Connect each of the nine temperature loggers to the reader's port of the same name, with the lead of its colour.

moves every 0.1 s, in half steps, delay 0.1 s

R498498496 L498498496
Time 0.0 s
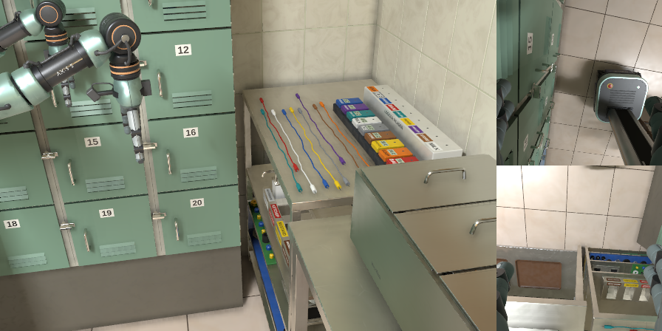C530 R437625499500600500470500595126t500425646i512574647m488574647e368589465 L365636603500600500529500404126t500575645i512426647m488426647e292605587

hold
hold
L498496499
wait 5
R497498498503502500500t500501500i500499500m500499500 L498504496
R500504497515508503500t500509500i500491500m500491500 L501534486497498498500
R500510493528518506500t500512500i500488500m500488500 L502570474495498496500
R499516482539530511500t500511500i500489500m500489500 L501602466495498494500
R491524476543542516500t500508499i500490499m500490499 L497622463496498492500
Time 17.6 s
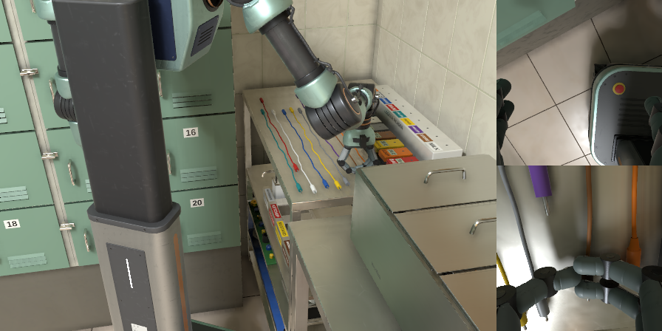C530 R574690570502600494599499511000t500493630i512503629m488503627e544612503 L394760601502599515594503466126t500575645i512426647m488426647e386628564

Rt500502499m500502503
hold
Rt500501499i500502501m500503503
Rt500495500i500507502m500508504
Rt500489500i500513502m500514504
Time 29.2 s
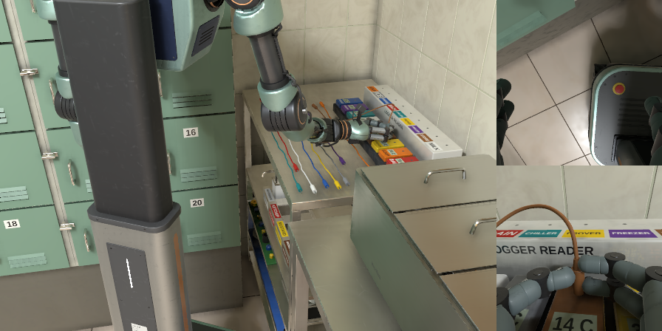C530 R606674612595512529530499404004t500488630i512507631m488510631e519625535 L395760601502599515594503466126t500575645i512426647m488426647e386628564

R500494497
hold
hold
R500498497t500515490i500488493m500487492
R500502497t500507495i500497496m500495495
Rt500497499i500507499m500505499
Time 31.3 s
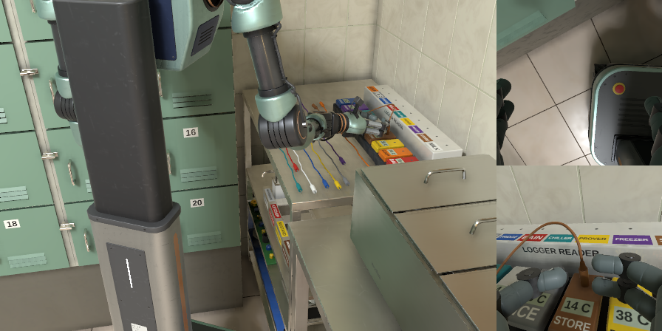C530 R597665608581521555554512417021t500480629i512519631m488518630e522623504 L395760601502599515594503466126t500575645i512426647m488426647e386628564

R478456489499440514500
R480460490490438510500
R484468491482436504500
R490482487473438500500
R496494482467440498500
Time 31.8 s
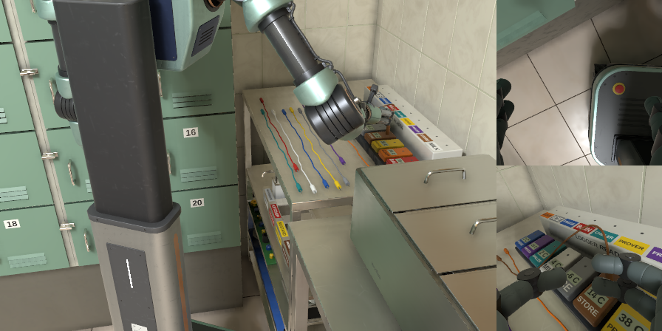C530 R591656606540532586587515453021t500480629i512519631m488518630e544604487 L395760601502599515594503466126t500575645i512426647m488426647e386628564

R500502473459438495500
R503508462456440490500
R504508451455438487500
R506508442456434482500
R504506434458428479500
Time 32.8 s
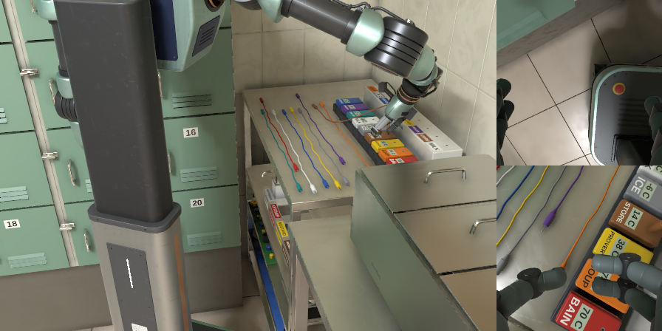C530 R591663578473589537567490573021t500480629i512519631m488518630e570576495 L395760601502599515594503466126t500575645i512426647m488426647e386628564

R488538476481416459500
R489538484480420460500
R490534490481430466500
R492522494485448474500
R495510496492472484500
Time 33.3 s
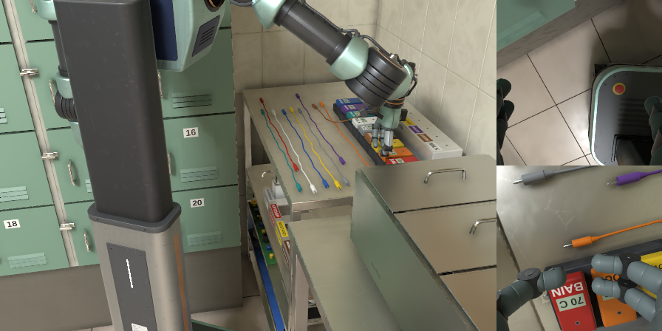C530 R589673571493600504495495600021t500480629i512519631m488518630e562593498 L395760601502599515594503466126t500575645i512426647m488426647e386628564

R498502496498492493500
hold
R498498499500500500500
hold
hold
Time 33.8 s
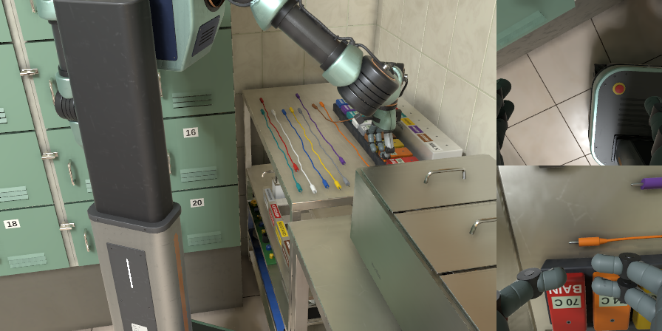C530 R589675570500600500482500598021t500480629i512519631m488518630e559597499 L395760601502599515594503466126t500575645i512426647m488426647e386628564

R488532496
R482564494
R485564494500500497500
R494544498500500497500
R497528500
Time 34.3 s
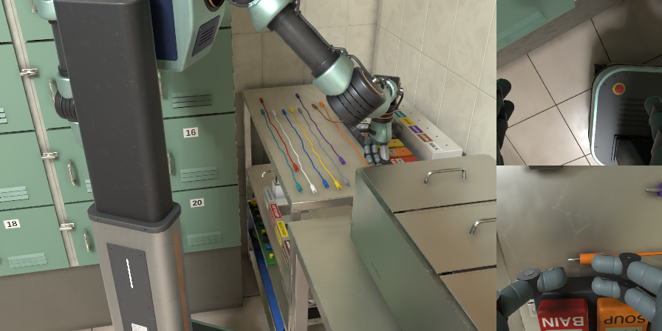C530 R587685569500600500482500598021t500480629i512519631m488518630e553604501 L395760601502599515594503466126t500575645i512426647m488426647e386628564

R498518499
R498508499
R497500498
R485496497
R475498494
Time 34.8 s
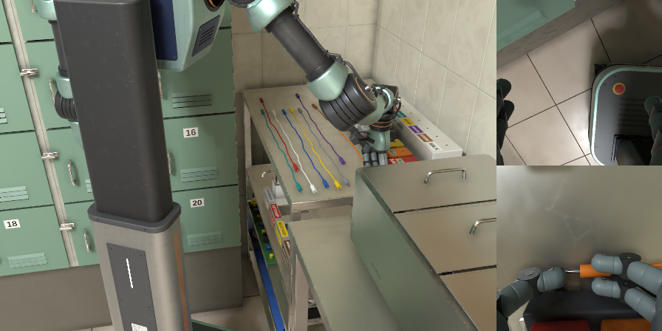C530 R587690569500600500482500598021t500480629i512519631m488518630e551607503 L395760601502599515594503466126t500575645i512426647m488426647e386628564

R468498493
R463498493
R465498494
R470496493
R482486497
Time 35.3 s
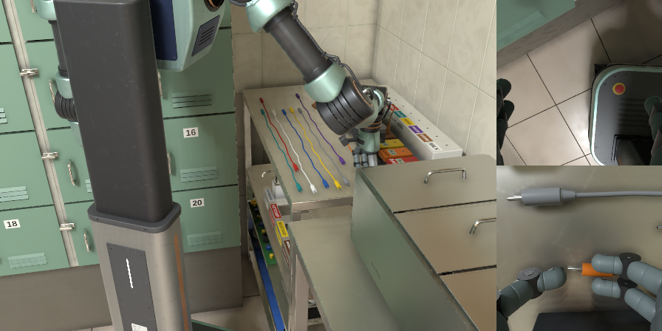C530 R579690568500600500482500598021t500480629i512519631m488518630e548607499 L395760601502599515594503466126t500575645i512426647m488426647e386628564

R494474498
R498464499
R498462499500506500500
R498472499498536499500
R499486502498566499500
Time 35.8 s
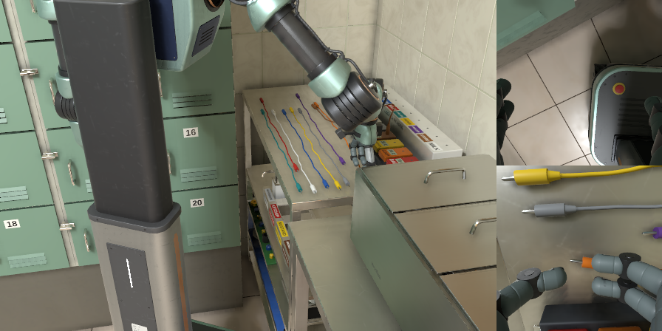C530 R577684568501600500484500599021t500480629i512519631m488518630e552603496 L395760601502599515594503466126t500575645i512426647m488426647e386628564

R499490504498584499500
R499488504497592498500
R502486504496594495500
R502486504496592495500
R502486504498592496500
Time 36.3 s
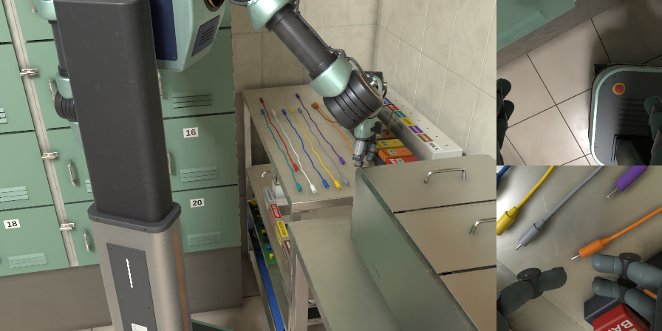C530 R578681569502600496556502583021t500480629i512519631m488518630e552603497 L395760601502599515594503466126t500575645i512426647m488426647e386628564

R500488503498588496500
R499492502498576496500
R499494502498560496500
R498496499500532497500
R498498499501510498500
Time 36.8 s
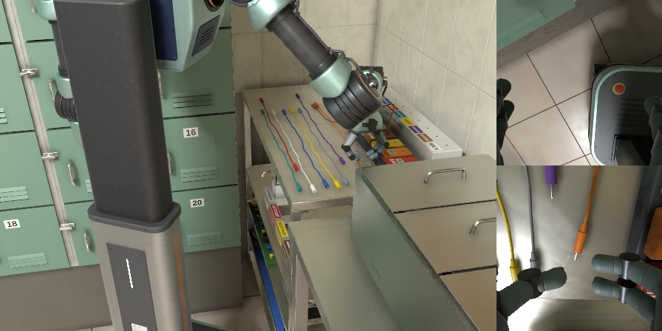C530 R578678570501600493598500522021t500480629i512519631m488518630e552604500 L395760601502599515594503466126t500575645i512426647m488426647e386628564

hold
hold
R497514508500510500500
R497530518500522500500
R497538525500526500500
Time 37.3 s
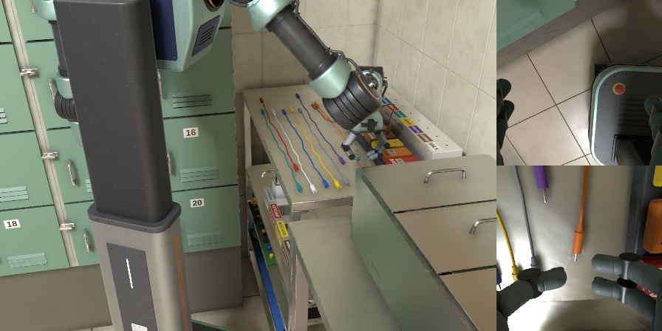C530 R578680570501600493599500515021t500480629i512519631m488518630e551606501 L395760601502599515594503466126t500575645i512426647m488426647e386628564

R496536522500524500500
R496532512500516500500
R499530502
R498522499
R500512497
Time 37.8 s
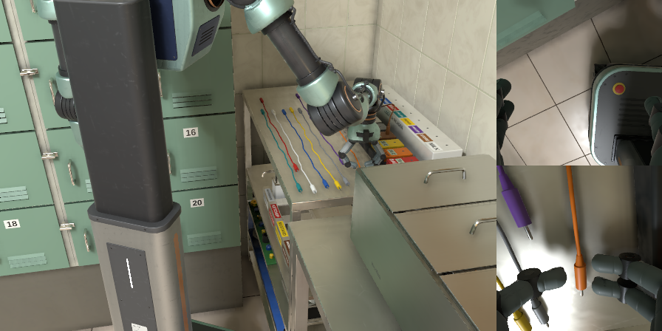C530 R578690575499600493600501497021t500480629i512519631m488518630e545613509 L395760601502599515594503466126t500575645i512426647m488426647e386628564

R501508498t500506500i500495500m500495500
R503502500
Ri500495500
Rt500503500i500495500m500495500
Rt500503500i500495500m500495500
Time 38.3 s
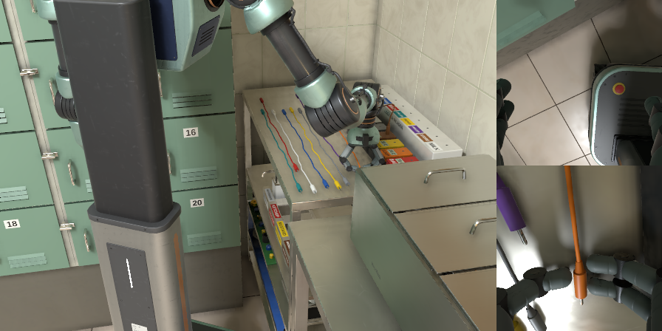C530 R578692575500600493600500497012t500486629i512514631m488514630e544614510 L395760601502599515594503466126t500575645i512426647m488426647e386628564

Ri500495500m500495500
Rt500499500i500495500m500498500
Rt500501499i500499499m500499499
Rt500504497i500497498m500497498
Rt500508495i500496497m500494497
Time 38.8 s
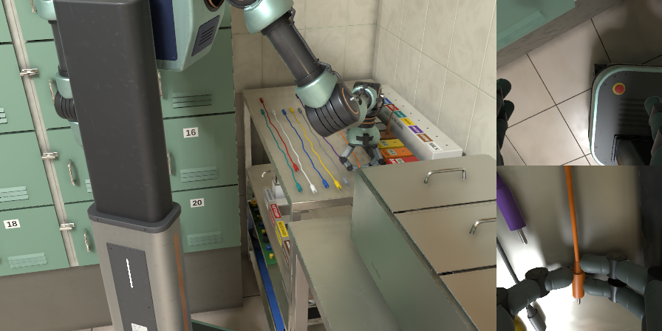C530 R578692575500600493600500497007t500486630i512509631m488511631e544614510 L395760601502599515594503466126t500575645i512426647m488426647e386628564

Rt500509494i500494496m500494496
Rt500509495i500493496m500493496
hold
R497500498
Rm500492497
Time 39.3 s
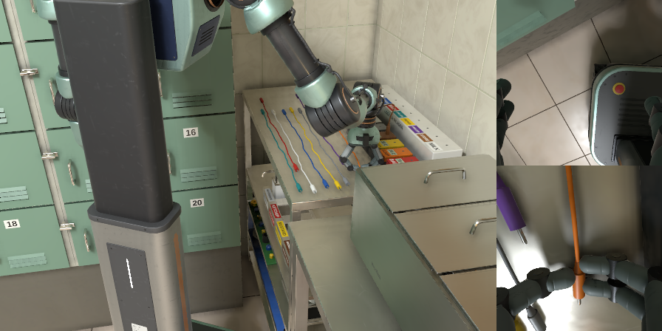C530 R578692575500600493600500497004t500488629i512508630m488510630e544614510 L395760601502599515594503466126t500575645i512426647m488426647e386628564

R498498499
hold
hold
R498492499
R498484499
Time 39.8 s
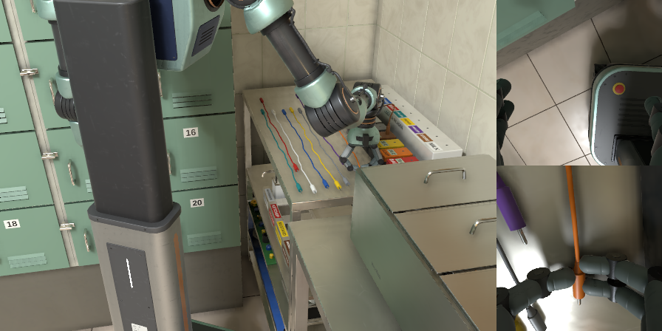C530 R578692575500600493600500497004t500488629i512508630m488510631e544614510 L395760601502599515594503466126t500575645i512426647m488426647e386628564

R497476500
R498472503503500500500
R500472503516504505500
R503474502529508511500
R498474499540514517500
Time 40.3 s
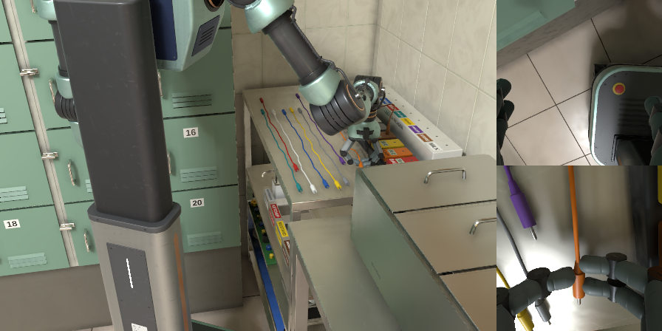C530 R578686576498600498600502496004t500488629i512508630m488510631e547610506 L395760601502599515594503466126t500575645i512426647m488426647e386628564

R494470498545518520500
R496466499547524520500
R499466504545530516500
R503468510542532511500
R506468512542532504500
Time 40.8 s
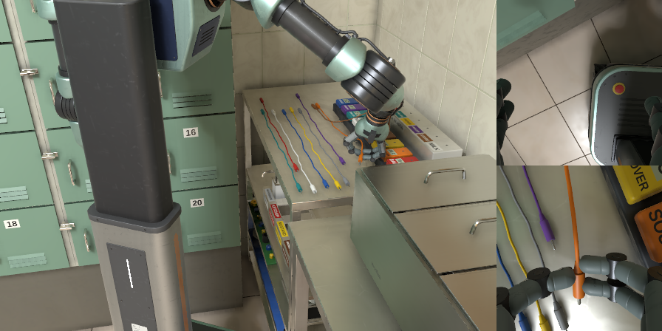C530 R577679577487592538596521482004t500488629i512508630m488510631e560588489 L395760601502599515594503466126t500575645i512426647m488426647e386628564

R504466515542530496500
R500464517542528494500
R495454521545528493500
R493442522549528491500
R496432522550530490500
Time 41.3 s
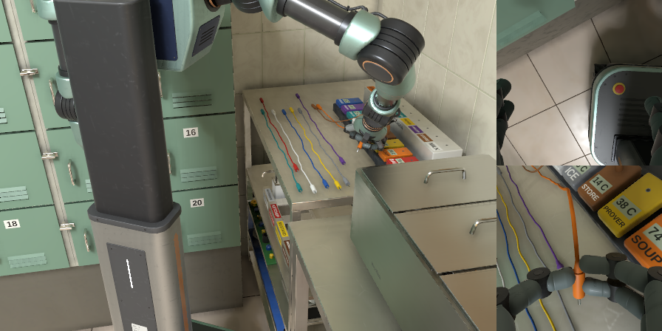C530 R579667583505566575588532466004t500488629i512508630m488510631e565572483 L395760601502599515594503466126t500575645i512426647m488426647e386628564

R506426519550534490500
R525426513544540488500
R544432508537546487500
R560448500528552489500
R570466492520554487500
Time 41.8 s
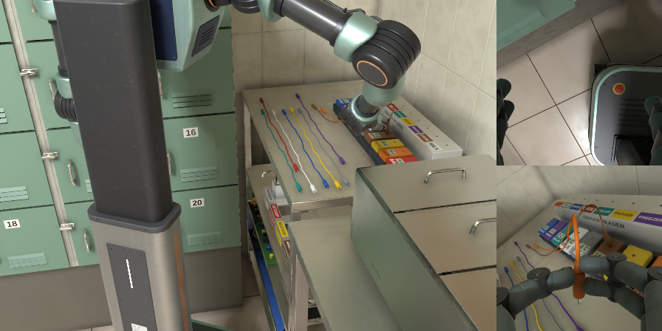C530 R585650587537534587578539451004t500488629i512508630m488510631e561575479 L395760601502599515594503466126t500575645i512426647m488426647e386628564

R574486487508556486500
R571506485500554487500
R563530489491554486500
R552548496483552483500
R538560503475550477500
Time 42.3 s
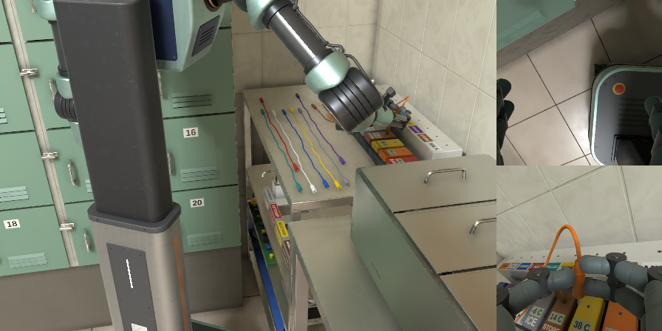C530 R607650583581522554546532417004t500488629i512508630m488510631e539607485 L395760601502599515594503466126t500575645i512426647m488426647e386628564

R524562505469544472500
R508548506469536472500
R500534503472530474500
R497528500483516485500
R497530498
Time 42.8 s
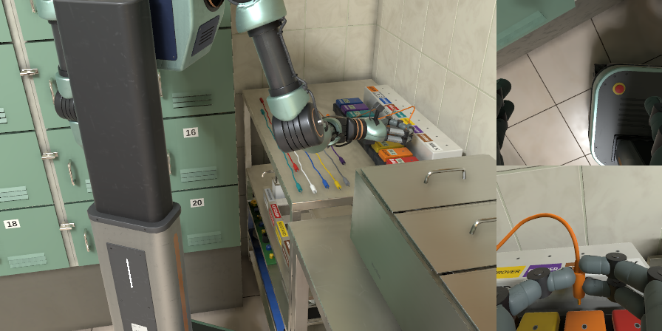C530 R612663584598510520519502402004t500488629i512508630m488510631e524623507 L395760601502599515594503466126t500575645i512426647m488426647e386628564

R498518496
R500504497
hold
hold
hold
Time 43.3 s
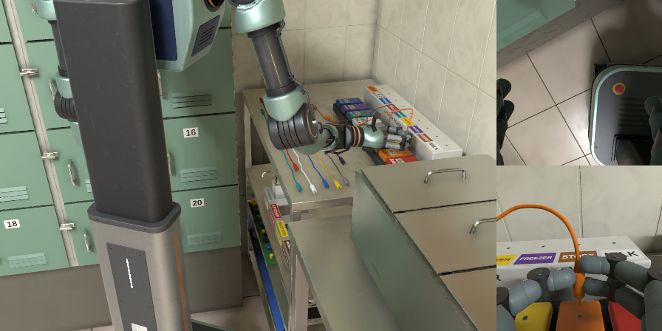C530 R612667584598509517517500402004t500488629i512508630m488510631e523624511 L395760601502599515594503466126t500575645i512426647m488426647e386628564

hold
R500496497
hold
hold
R500498497
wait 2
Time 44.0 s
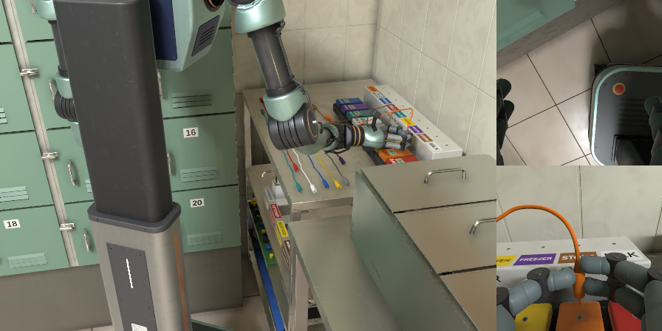C530 R612667583598509517518500402004t500488629i512508630m488510631e523624511 L395760601502599515594503466126t500575645i512426647m488426647e386628564

R490504497498500503500
R484510498495500504500
R488510499496500502500
R499508502
R504508501
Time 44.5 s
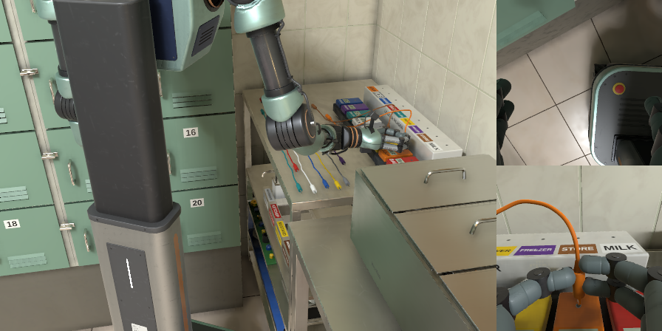C530 R611669583598511517518497402004t500488629i512508630m488510631e521624511 L395760601502599515594503466126t500575645i512426647m488426647e386628564

R507508500
R506508499
R500508500
R497510498
R497512498
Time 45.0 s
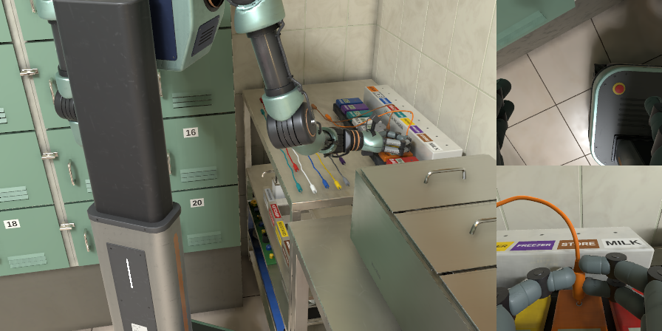C530 R612671584598511517518498402004t500488629i512508630m488510631e522625513 L395760601502599515594503466126t500575645i512426647m488426647e386628564

R497512498
hold
hold
R497514498t500511494i500491496m500491495
R495524496t500515490i500488493m500487492
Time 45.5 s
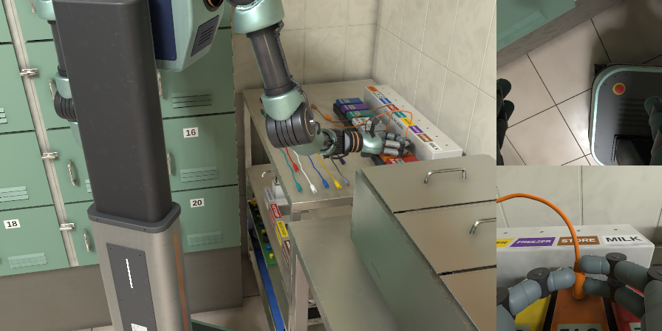C530 R612673584598510517518498402004t500488629i512508630m488510631e522625515 L394760601502599515594503466126t500575645i512426647m488426647e386628564

R492532497t500516489i500487492m500486492
R492532497
R495526496
R495524496
R500512497498500506500
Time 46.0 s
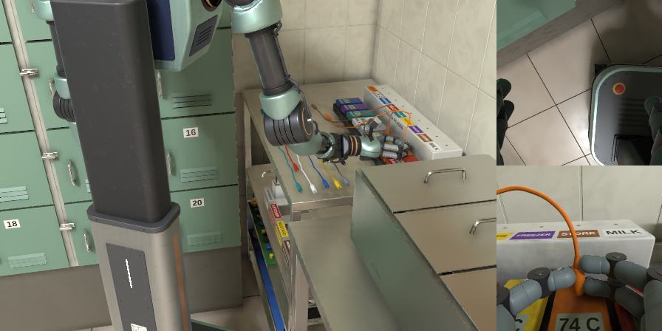C530 R611675584598509517517498402004t500488630i512508630m488510631e521625517 L394760600502599515594503466126t500575645i512426647m488426647e386628564

R502498497
R502494497
R502492497
hold
hold
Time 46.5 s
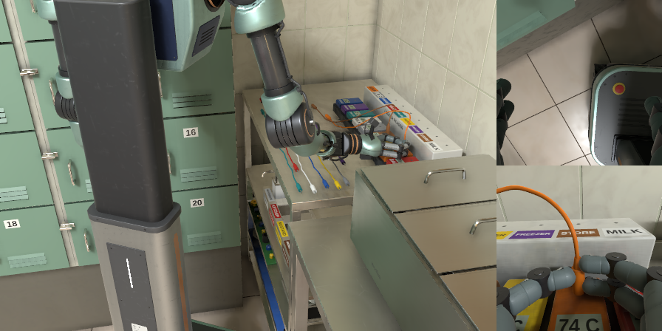C530 R611675584598512517518497402004t500488630i512508630m488510631e521625515 L395760601502599515594503466126t500575645i512426647m488426647e386628564

R501498498
R500500497t500511492i500492495m500491494
Rt500501498i500502499m500501498
Rt500493501i500510500m500508500
Rt500492501i500511500m500509500
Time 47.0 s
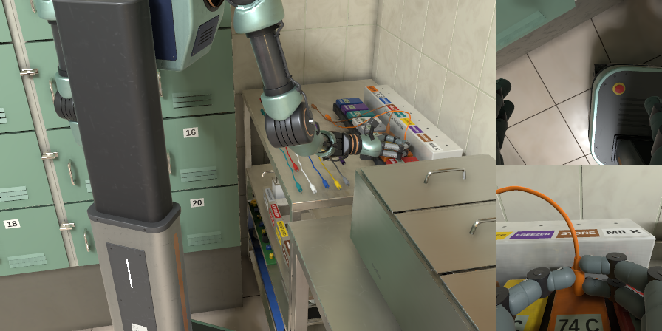C530 R611675584598511517518497402005t500487629i512509630m488510630e521625515 L395760601502599515594503466126t500575645i512426647m488426647e386628564

Rt500491501i500510501m500509501
Rt500496500i500504501m500504500
R500496500t500499499i500501500m500501500
R497496500
R487492498t500501500
